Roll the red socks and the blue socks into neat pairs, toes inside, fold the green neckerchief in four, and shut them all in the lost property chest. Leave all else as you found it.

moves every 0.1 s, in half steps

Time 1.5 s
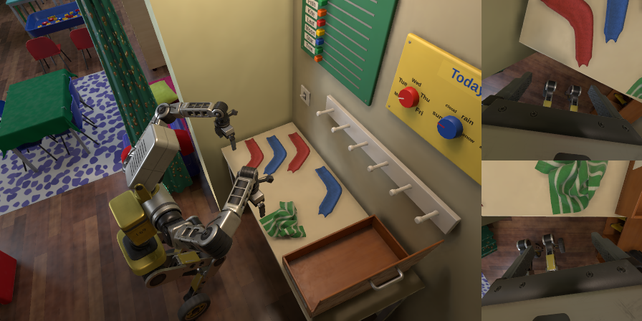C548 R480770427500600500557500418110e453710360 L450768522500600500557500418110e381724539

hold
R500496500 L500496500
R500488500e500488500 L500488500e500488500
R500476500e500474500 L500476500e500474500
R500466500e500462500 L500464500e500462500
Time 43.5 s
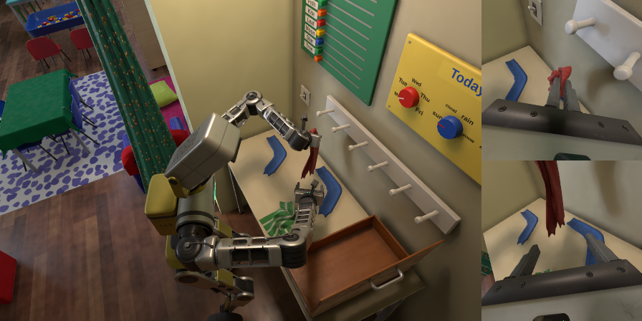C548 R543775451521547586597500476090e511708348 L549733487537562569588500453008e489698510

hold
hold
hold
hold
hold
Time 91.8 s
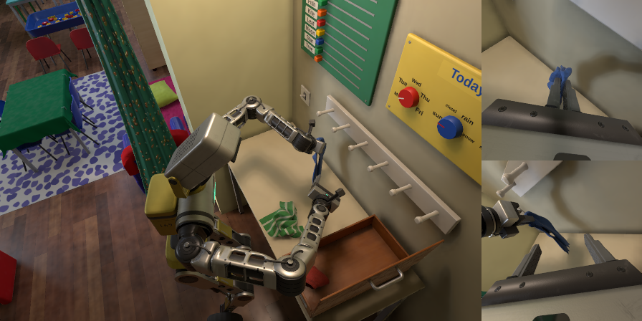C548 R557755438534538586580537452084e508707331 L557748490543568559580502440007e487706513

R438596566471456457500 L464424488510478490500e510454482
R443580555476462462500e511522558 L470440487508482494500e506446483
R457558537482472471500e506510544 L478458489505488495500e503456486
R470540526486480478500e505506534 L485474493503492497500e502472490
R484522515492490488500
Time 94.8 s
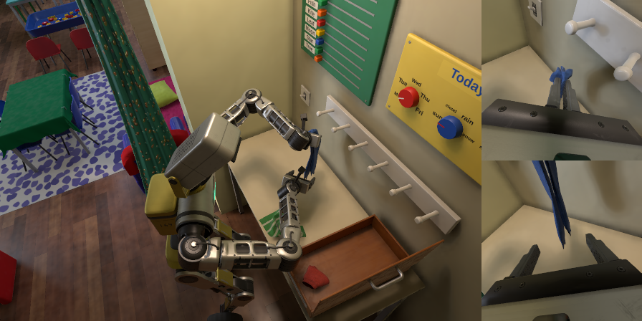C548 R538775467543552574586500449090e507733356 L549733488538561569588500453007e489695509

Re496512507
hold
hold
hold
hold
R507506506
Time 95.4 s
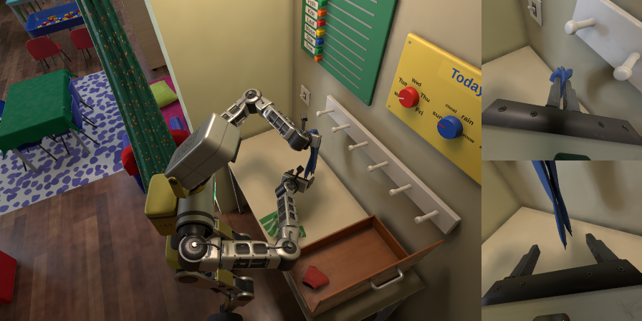C548 R538775468545551573585500448090e507734357 L549733487538561569588500452007e489695509

R513514513502500498500
R523522526505502497500
R531526534505504495487
R530528540505502497500
R527526537502500498481
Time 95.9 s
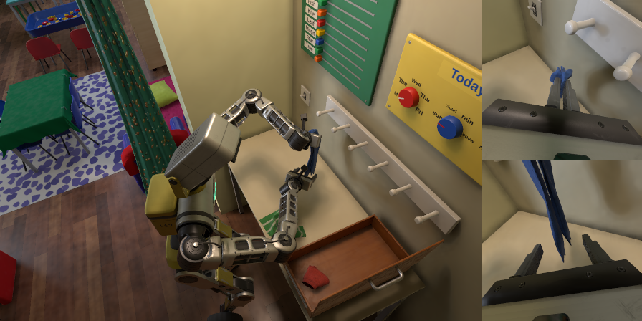C548 R545782476547547574584500446065e504739365 L549733487538561569588500453007e489696509

R522520532
R515514524
R508508512
hold
R500500500
R500500500500500500481
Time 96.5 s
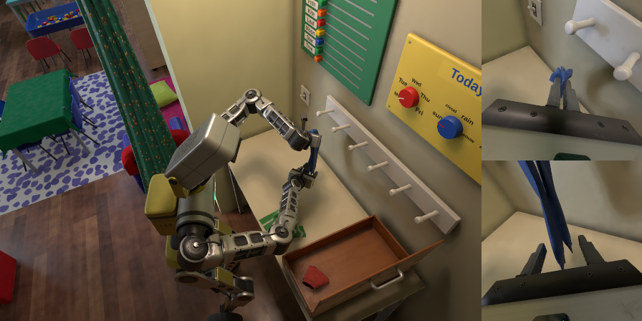C548 R547784480547547574585500447063e502739372 L549733487538561569588500452007e489696509

hold
R502500500
hold
R500500502
hold
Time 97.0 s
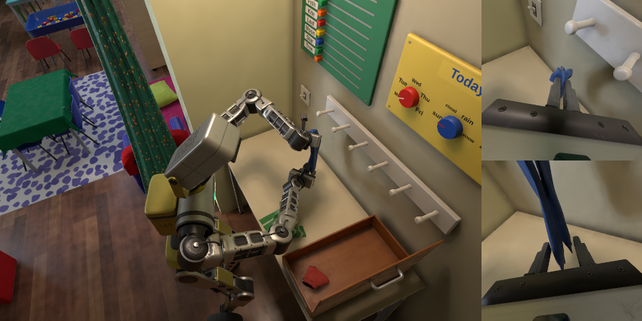C548 R548784480547547575585500447044e502739373 L549733487538561569588500452007e489696509

R500500500500500500481
hold
hold
hold
R500500500500500500483
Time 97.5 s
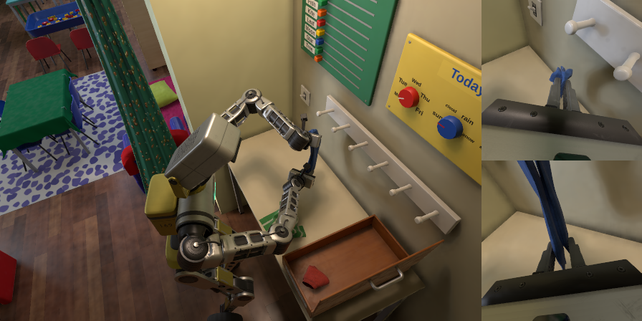C548 R548784480547547575585500447011e502739373 L549733487538561569588500452007e489696509

hold
hold
hold
R500500500500500500495
hold
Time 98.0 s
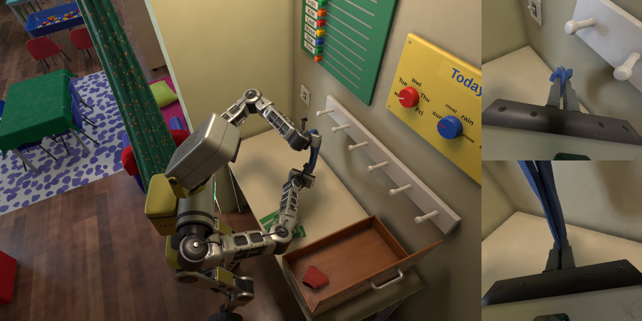C548 R548784480547547575585500447004e502739373 L549733487538561569588500452007e489696509

hold
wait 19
R498498498510506510500 L497500493
R497498493519510523500 L495500487e504488491
R496500489534518540500 L492500474498500500500e506476483
R495500485547524556500 L490498463496500499500e509472477
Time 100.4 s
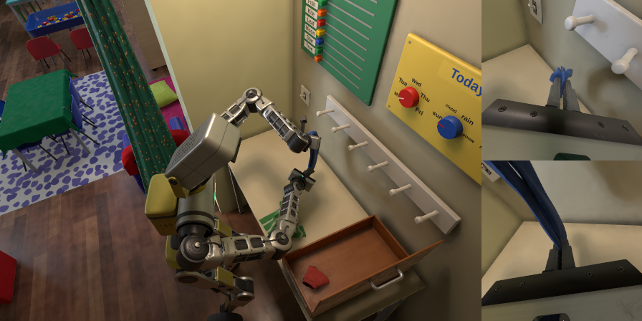C548 R547784479544544578576529441004e501743370 L548733483538562569588499452007e490693508

R494502482552526569500 L487500458496500499500e512482476
R494500482555526574500 L487502458494498499500
R493500484552526577500 L488506460492498498500
R495500487550526579500 L492506461490498500500
R494498488547524580500 L493508466490498498500
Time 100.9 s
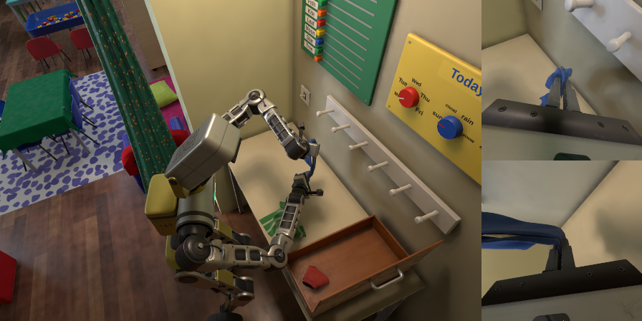C548 R545784474537533587517589458004e496754362 L545734473538566565588495453007e493691502

R496500489545524582500 L496510470488498497500
R498500491543524583500 L497512475486498497500
R497500493540524585500 L501514480486498497500
R497500495538526586500 L504518484486500497500
R498502498536526586500 L505516489484498496500
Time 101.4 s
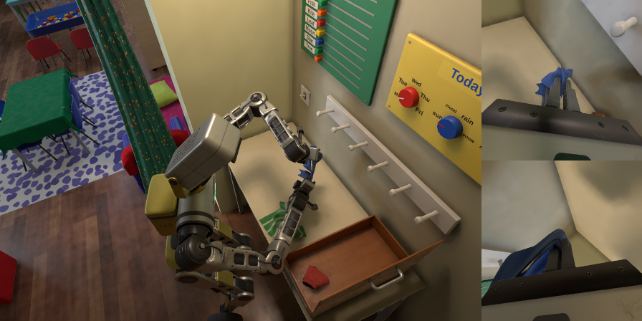C548 R545784472534528590440580498004e492759360 L545738467539572557589487455007e494694501

R498500500536526586500 L505516495484498496500
R500500500534526586500 L507516497482498496500
R500500500534526588500 L504516499482498496500
R500502500534526588500 L502516502482498496500e487506522
R500500500534528588500 L499518506482498496500
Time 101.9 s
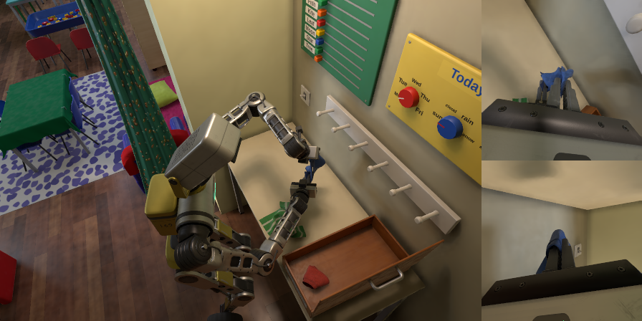C548 R545784472533527590406508532004e484766364 L546742467541579546589477460007e492697506

R500500500534528588500 L494516509480498496500
R500500500534526588500 L487518513479498495500
R500500500534526588500 L478520517477498495500
R500500500534528588500 L466526523477498495500
R500500502534528588500 L457532527475498494500
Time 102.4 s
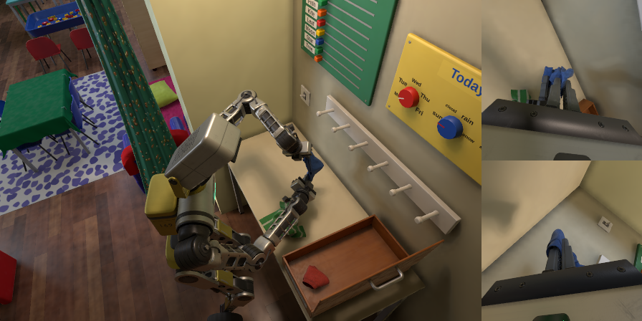C548 R545784472534527590443430543004e476770371 L540748471544585530588465467007e483702517

R500500502534526588500e486504517 L450544530473496494500
R500502500533526590500e497500505 L446556531473496494500
R500500498533528590500e500500502 L449566525475498494500
R500500500534528588500e498500502 L456570521477498495500
R500498500534528588500e500500500 L470570514480498498500
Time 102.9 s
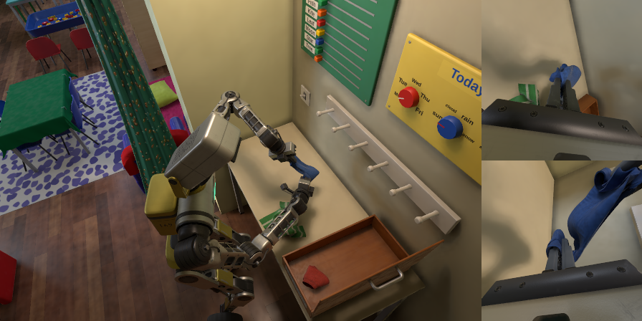C548 R544784472534528590523405521004e474771373 L528764478549587511586454479007e463710531

R500500500533526590500e502500498 L484566507484498498500
R502500500535526588500e502500500 L498556500490498498500
R502500500535528588500e500500502 L507542497
R500500500533528590500e500500500 L513528497498500500500
R500500500532526587500e500500498 L515520495
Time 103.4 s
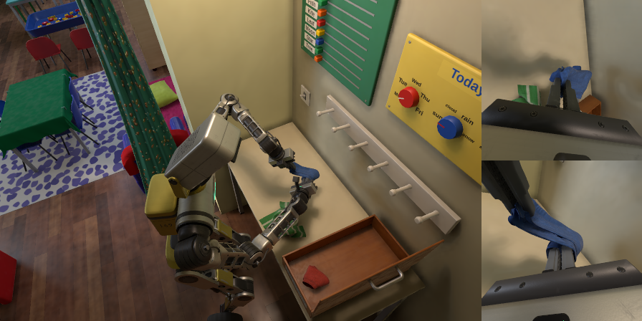C548 R544784472533528590586452483004e474771373 L528776478550587506586452483007e460714532

R500500500528522574500e500500500 L513514495
R500500500523518561500 L510512494
R500500500516512538500e495502503 L505512495
R500500500506506518500 L503510497500500500523
hold
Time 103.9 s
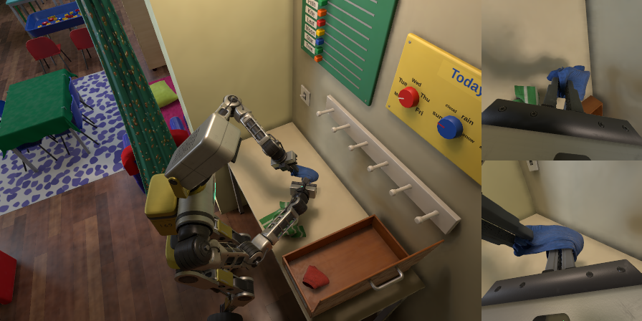C548 R545784472534528590594491468004e473771373 L530779476549587506586452483029e463716531

L502496502498500500540
L507490506493504503529
L514490509484510507531
L522494511472518514500
L529496515461524518524
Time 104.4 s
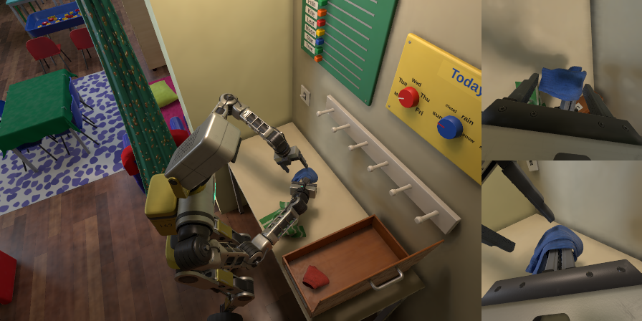C548 R545784472534528590594491468004e473771374 L534778479542590488588456481100e459714533

L534500512459524517500
L534508506464520514500
L531524491475514509500
L527538481489508504500e537510484
L524548477496504501500
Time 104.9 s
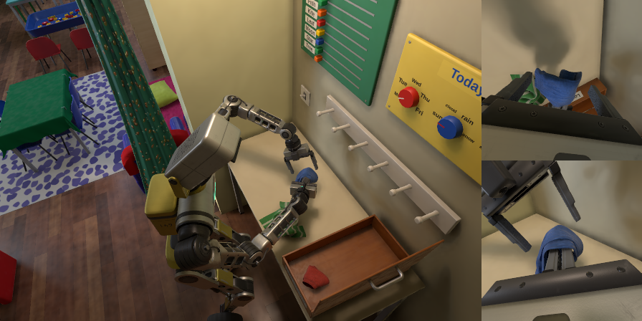C548 R545784472534528590594491468004e473771374 L542783478531587462589459479110e462716531

L524546477
L516538483
L509524488
L503512495
hold
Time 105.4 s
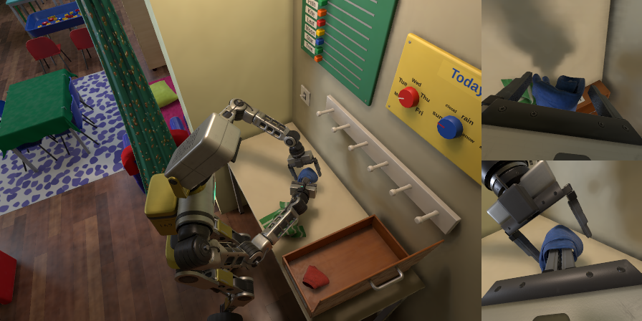C548 R545784472533528590594491468004e473771374 L546791474531587462589459479110e468719528

hold
L500498500
hold
hold
hold
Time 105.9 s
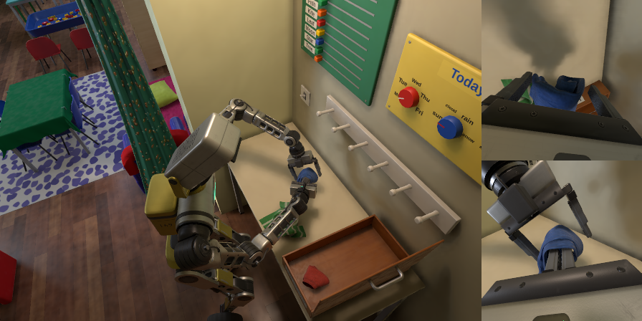C548 R545784472533528590594491468004e473771374 L546791474531587462589459479110e468719528

hold
hold
hold
hold
hold
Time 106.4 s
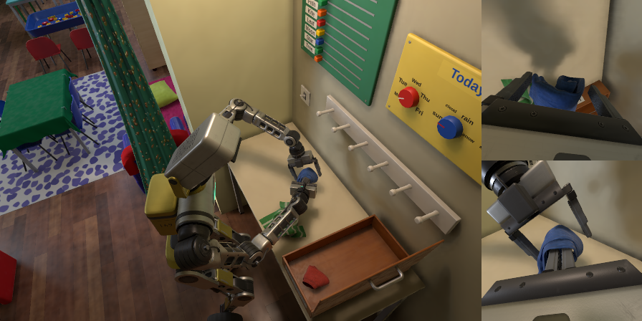C548 R545784472534528590594491468004e473771374 L546791474531587462589459479110e468719528

hold
hold
hold
hold
hold
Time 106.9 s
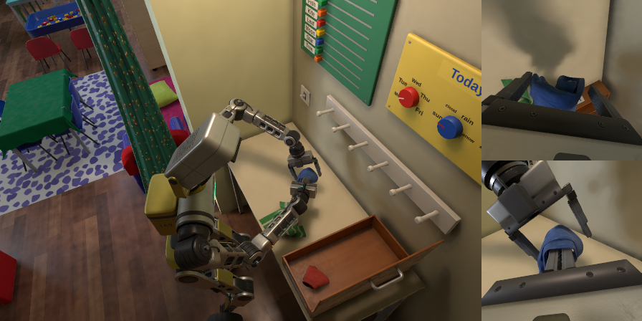C548 R545784472534528590594491468004e473771374 L546791474531587462589459479110e468719528

R500500500502500500504 L500500500500500500495
hold
L502500500500500500495
hold
L500500498500500500495
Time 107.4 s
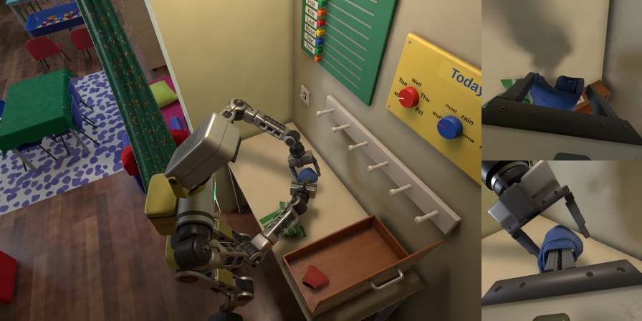C548 R545784472533527590594491468004e473771374 L546791474531587462589459479100e468719528

hold
L500500500500500500495
hold
L500500500500500500495
hold
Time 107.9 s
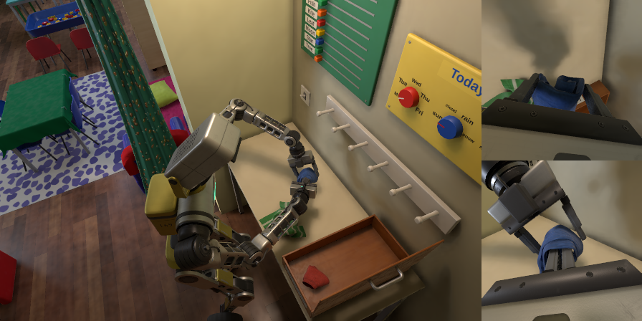C548 R545784472533527590594491468004e473771374 L546791474531587462589459479085e469719528

L500500500500500500495
hold
L500500500500500500495
hold
L500500500500500500495
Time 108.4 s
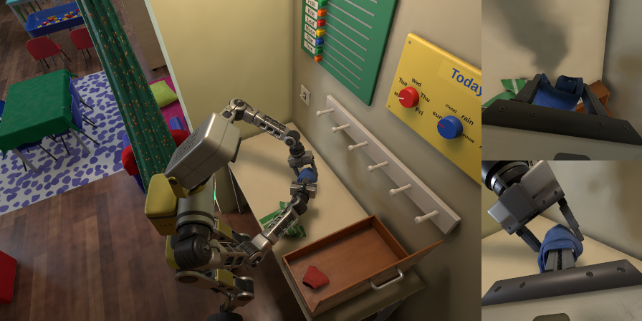C548 R545784472533527590594491468004e473771374 L546791474531587462589459479070e469719528

hold
L500500500500500500495
hold
L500500500500500500495
hold
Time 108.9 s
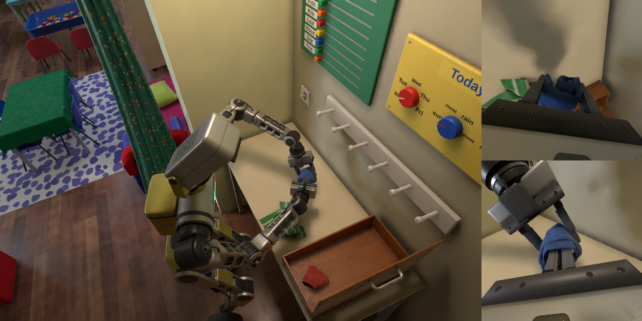C548 R545784472533527590594491468004e473771374 L546791474531587462589459479060e469719528

L500500500500500500495
hold
L500500500500500500495
hold
L500500500500500500495
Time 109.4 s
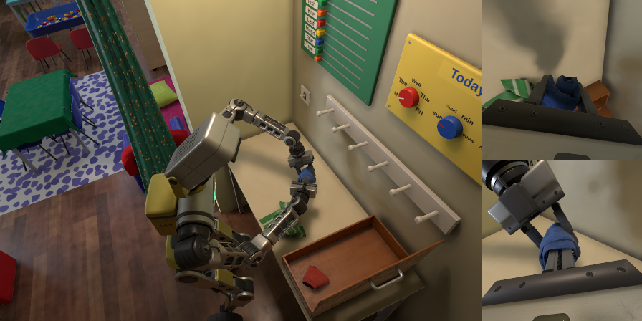C548 R545784472533527590594491468004e473771374 L546791474531587462589459479045e469719528

hold
L500500500500500500495
hold
L500500500500500500495
hold
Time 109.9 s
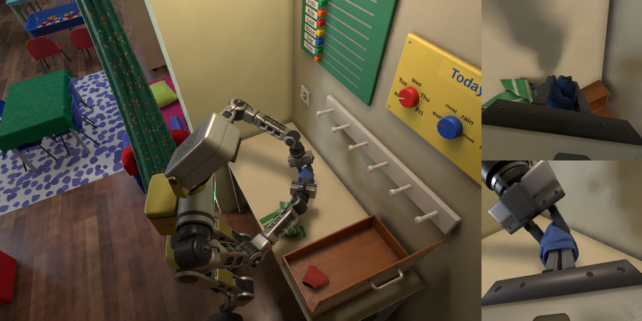C548 R545784472533527590594491468004e473771374 L546791474531587462589459480035e469719528

L500500500500500500495
hold
L498500500500500500495
hold
L498502500500502500495
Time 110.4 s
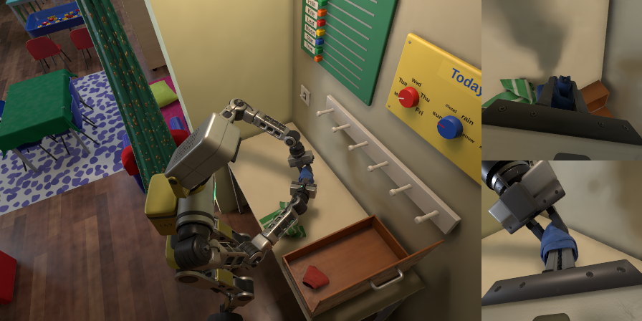C548 R544784472533527590594491468004e473771373 L546790474532587462589459480025e469719528

hold
L498502500500500502495
L498500500
L498500500500500500495
hold
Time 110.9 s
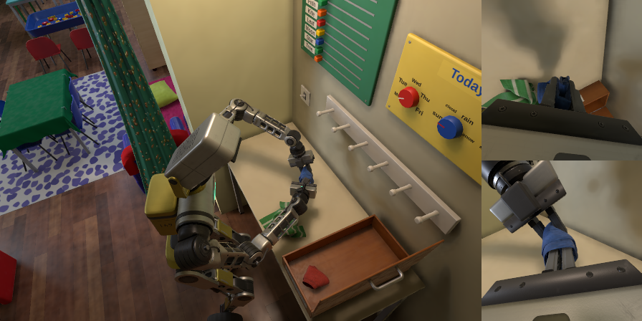C548 R544784472533527590594491468004e473771373 L546790475531587462589459479020e469719527

R502500500500502500504 L497502497500500500495
hold
hold
L498500498
L500500498500502500495
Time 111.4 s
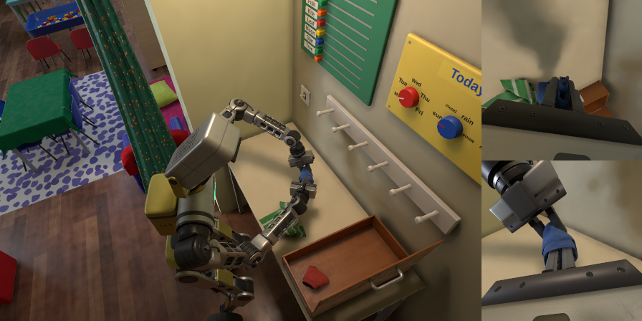C548 R544784472533528590594491468004e473771373 L546791475531587462589459480018e469719527

L501500496
L501500494
L503500495
R502498502 L503500495498500500495
L503500495498500500504
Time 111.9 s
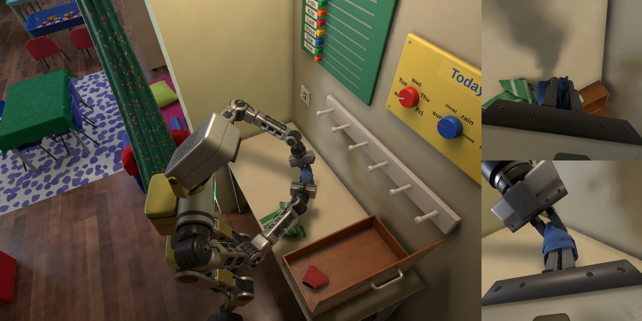C548 R545784472534528590594491468004e473771373 L547791474531587462589459479015e470720527

R500498502500500500510 L503500495
R498498500500500500504 L503500495500500500504
R496498499
R494496492 L503498497500500500504
R489492483
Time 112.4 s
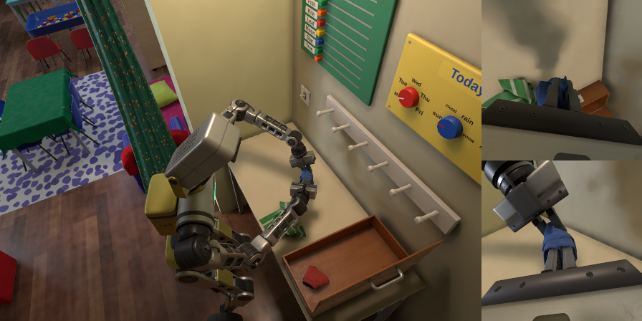C548 R544784470534528590594490467006e473772372 L547791473530587462589460479013e470720527

R486490472
R484488463
R483488459 L502502502500498500504
R483488457
R483486455e489514459 L500500500500500500500
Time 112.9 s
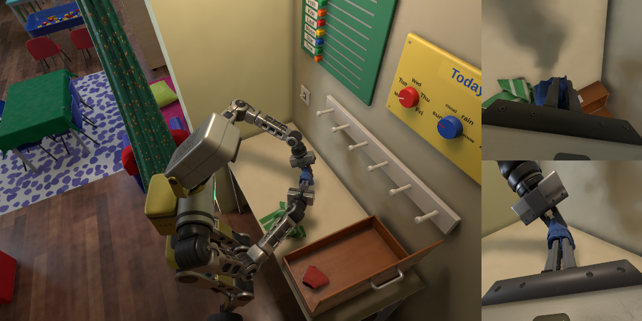C548 R540781460534528590594491467006e468776365 L548791474531587462589460480012e470720527

R485486458
R488490471
R494496488
R498500498
hold
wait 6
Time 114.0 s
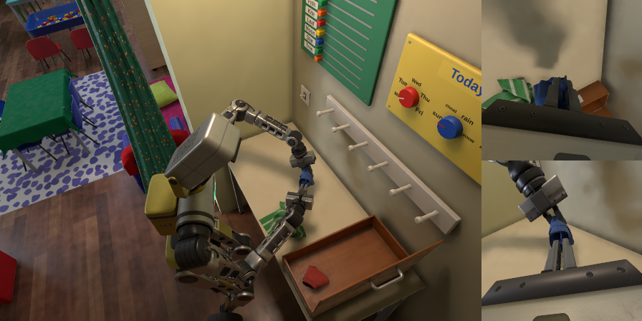C548 R538779455534528590594491468006e466778359 L548791474531587462589460479012e470720527

R495502495497494497500
R486502489492488490504
R475504476482480481500 L500500498
R460508466473472473503 L501498494
R450510456467462466500 L502496484500500498500
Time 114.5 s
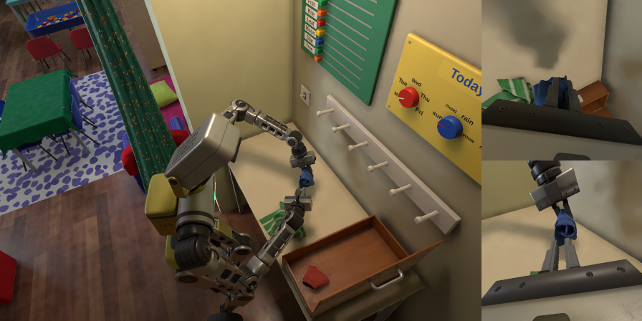C548 R533780450525535590595475483013e469777351 L548791473531587462589460479012e471720526

R446510449461456463503 L503492476503500497500
R443510446460454460500 L505490468505500497500
R443512446460454460500 L506490462505498497500
R443514444460452460500 L507488459e524490485
R445514444460452458506 L508486457503498497500
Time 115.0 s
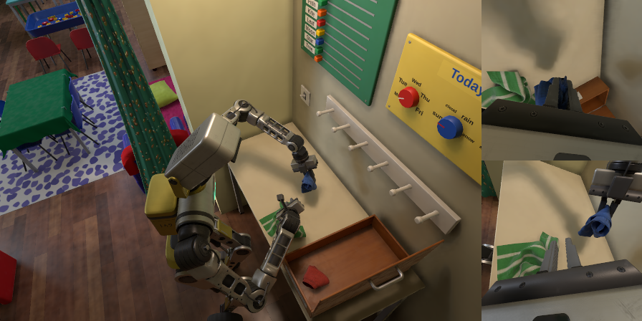C548 R518783436507561579577446535016e476771335 L549788465533588465588458479012e475719524

R443516446460454458500 L508488457505498497500
R442522448458454460506 L506490454505498497500
R441528452458454460500 L508490444505500495500
R438532455460454460506 L513490433505500495500
R438534455460454460500 L517490418505498495500
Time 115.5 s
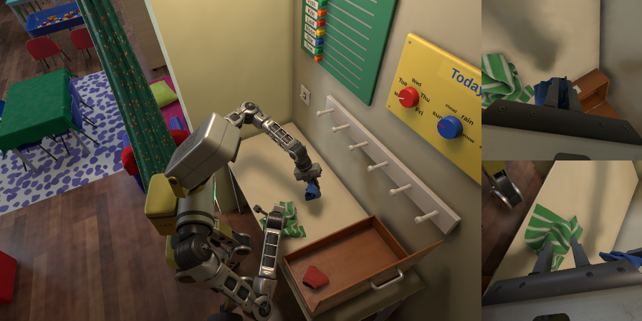C548 R502789422507584554529446579034e480764326 L552785450537588470587456478012e483718517

R438534455460454460505 L519492406505496495500e557494439
R440534458460454460500 L521494400507498495500
R442532458460456460506 L521496396508498494500
R447528461463460463500 L522496394508498494500
R454524467468464468500e513496513 L520496394507498495500e546502404
